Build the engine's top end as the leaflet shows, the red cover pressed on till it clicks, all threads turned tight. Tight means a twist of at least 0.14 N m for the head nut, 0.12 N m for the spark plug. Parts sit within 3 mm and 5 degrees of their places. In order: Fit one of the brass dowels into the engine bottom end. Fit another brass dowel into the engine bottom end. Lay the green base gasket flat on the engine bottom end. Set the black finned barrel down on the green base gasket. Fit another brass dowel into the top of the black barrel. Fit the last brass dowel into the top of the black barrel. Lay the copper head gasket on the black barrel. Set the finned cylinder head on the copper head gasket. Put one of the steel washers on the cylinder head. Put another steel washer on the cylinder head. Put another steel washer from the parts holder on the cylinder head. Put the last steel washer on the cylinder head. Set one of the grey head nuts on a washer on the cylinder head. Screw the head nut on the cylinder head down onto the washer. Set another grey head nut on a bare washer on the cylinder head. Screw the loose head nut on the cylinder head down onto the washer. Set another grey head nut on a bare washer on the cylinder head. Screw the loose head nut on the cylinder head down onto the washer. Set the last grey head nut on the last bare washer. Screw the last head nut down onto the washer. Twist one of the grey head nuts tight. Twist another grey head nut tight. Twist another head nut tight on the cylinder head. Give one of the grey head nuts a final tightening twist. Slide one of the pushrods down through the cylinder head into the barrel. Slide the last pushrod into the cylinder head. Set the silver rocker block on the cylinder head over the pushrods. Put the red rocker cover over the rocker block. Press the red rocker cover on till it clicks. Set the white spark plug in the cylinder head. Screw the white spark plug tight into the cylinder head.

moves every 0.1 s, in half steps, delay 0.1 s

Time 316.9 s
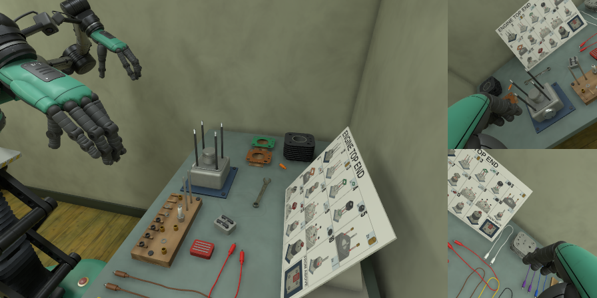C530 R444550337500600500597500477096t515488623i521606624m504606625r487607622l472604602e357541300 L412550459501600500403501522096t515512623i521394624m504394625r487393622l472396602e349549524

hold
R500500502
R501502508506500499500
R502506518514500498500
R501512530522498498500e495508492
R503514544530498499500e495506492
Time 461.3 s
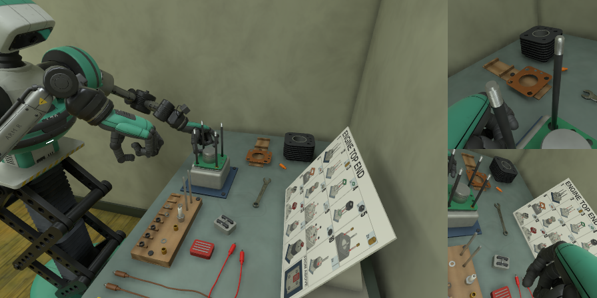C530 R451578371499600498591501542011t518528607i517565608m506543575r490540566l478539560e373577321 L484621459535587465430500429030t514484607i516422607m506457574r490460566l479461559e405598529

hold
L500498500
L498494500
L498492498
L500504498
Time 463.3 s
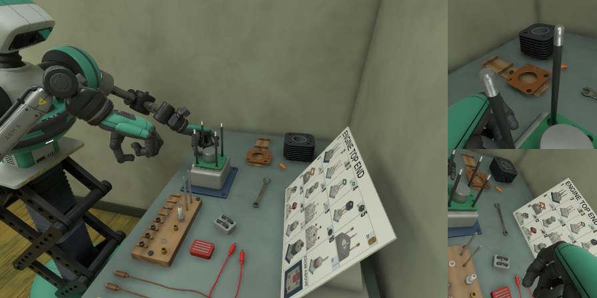C530 R451579371499600499591501542011t518528607i517565608m506543575r490540566l478539560e373577321 L484624459536587465430500429029t516484607i516422607m506457574r490460566l479461559e404599529

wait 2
L502500500
L504500500
L504500498
hold
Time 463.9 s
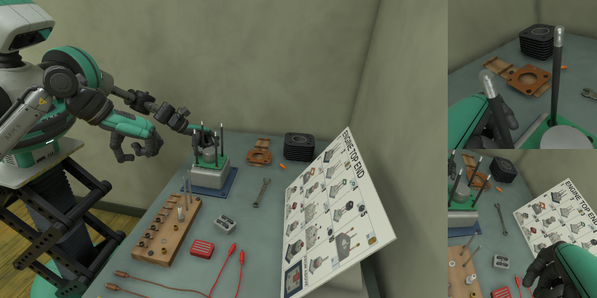C530 R451578371499600498591501542011t518528607i517565608m506543575r490540566l478539560e373577321 L484624459536587465430500429029t516484607i516422607m506457574r490460566l479461559e404599529

L500502502
L498502504
L496502500
L496502496
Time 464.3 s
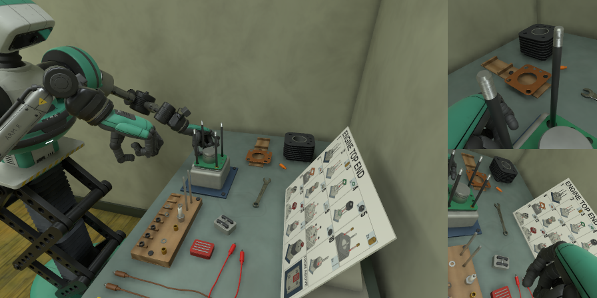C530 R451578371499600499591501542011t518528607i517565608m506543575r490540566l478539560e373577321 L485624459536587465430500429029t517484607i516422607m506457574r490460566l479461559e404599529

hold
L498502500
L498504502
hold
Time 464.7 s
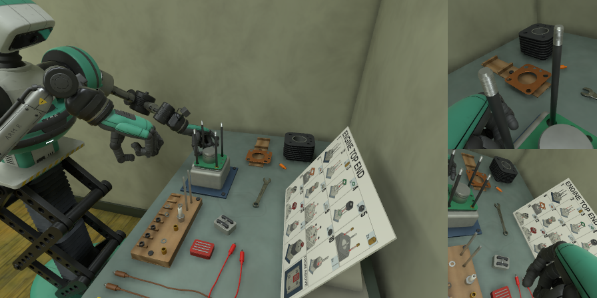C530 R451578371499600499591501542011t518528607i517565608m506543575r490540566l478539560e373577321 L484624459536587465430500429028t517483607i516422607m506457574r490460566l479461559e404599529

L500506502t498502500
hold
L500500500
L500494500t497502500
L500486500
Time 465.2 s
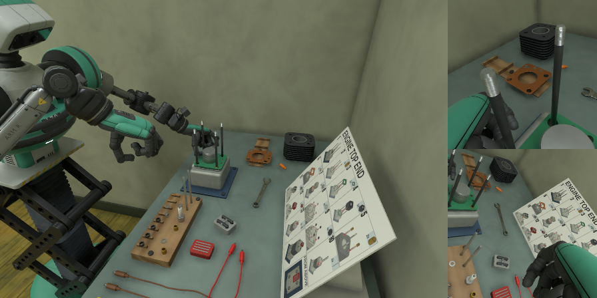C530 R451578371499600499591501542011t518528607i517565608m506543575r490540566l478539560e373577321 L484624459535587465430500429029t517484607i516422607m506457574r490460566l479461559e404599529

L500482500
L500486500t501499500
hold
hold
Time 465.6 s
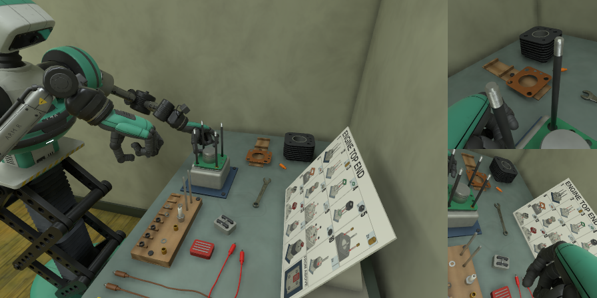C530 R451578371499600499591501542011t518528607i517565608m506543575r490540566l478539560e373577321 L484621459536587465430500429030t515484607i516422607m506457574r490460566l479461559e405598529

hold
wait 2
L498494500
L496490500
L498502502
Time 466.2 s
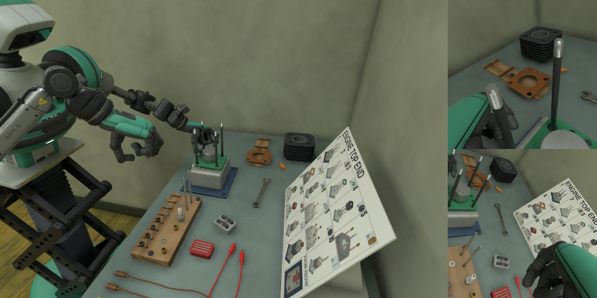C530 R451578371499600499591501542011t518528607i517565608m506543575r490540566l478539560e373577321 L484621459536587465430500429029t516484607i516422607m506457574r490460566l479461559e405598529

L500518502
L500518502
L500508500
hold
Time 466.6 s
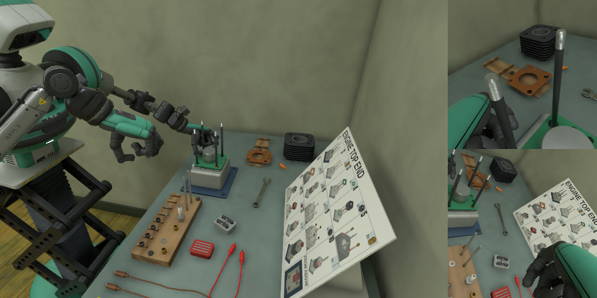C530 R451578371499600499591501542011t518528607i517565608m506543575r490540566l478539560e373577321 L484623459536587465430500429029t516484607i516422607m506457574r490460566l479461559e404599529

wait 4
L500502500
L500506500
L500510500
L500510500
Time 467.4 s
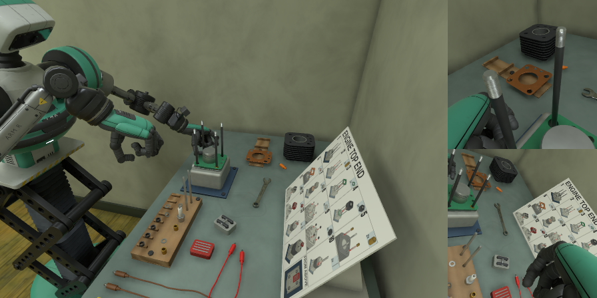C530 R451578371499600499591501542011t518528607i517565608m506543575r490540566l478539560e373577321 L484624459536587465430500429029t516484607i516422607m506457574r490460566l479461559e404599529

L500498500
hold
hold
L500500500
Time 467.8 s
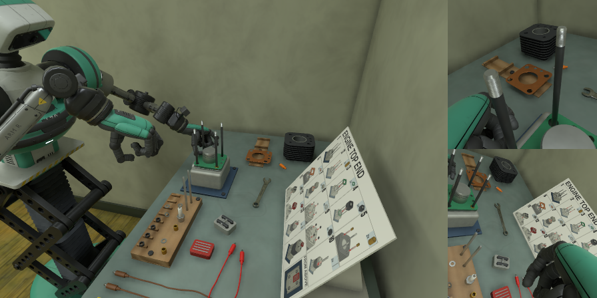C530 R451578371499600499591501542011t518528607i517565608m506543575r490540566l478539560e373577321 L484624459536587465430500429029t516483607i516422607m506457574r490460566l479461559e404599529

hold
hold
L502500500
L504500498
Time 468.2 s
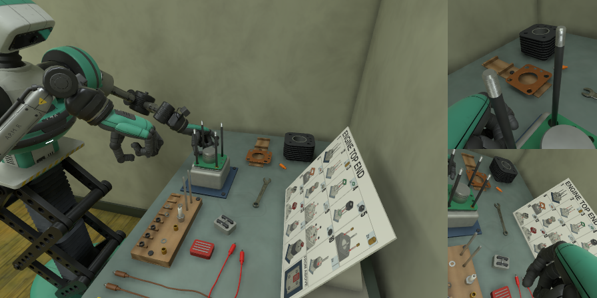C530 R451578371499600498591501542011t518528607i517565608m506543575r490540566l478539560e373577321 L484624459536587465430500429029t516483607i516422607m506457574r490460566l479461559e404599529

L504500498
hold
L500500502
L498500504
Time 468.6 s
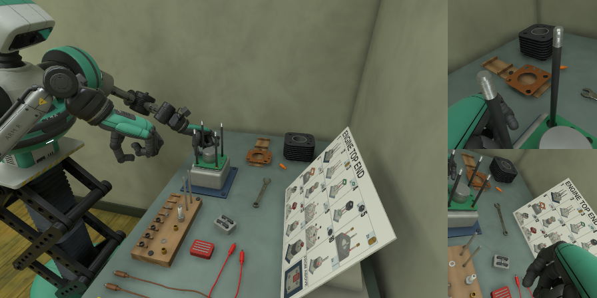C530 R451578371499600499591501542011t518528607i517565608m506543575r490540566l478539560e373577321 L485624459536587465430500429029t516483607i516422607m506457574r490460566l479461559e404599528

L496500502
L496502496
L498502496
L498502500
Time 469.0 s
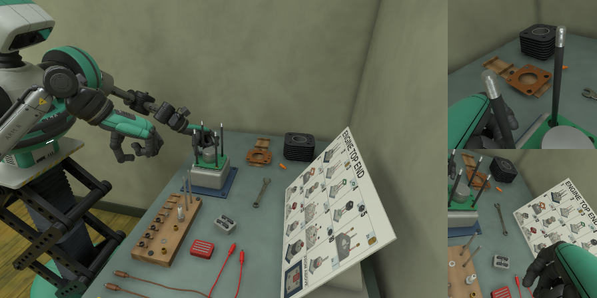C530 R451578371499600498591501542011t518528607i517565608m506543575r490540566l478539560e373577321 L484624459536587465430500429029t516483607i516422607m506457574r490460566l479461559e404599529

hold
L500504502
L500506502
Lt499501499
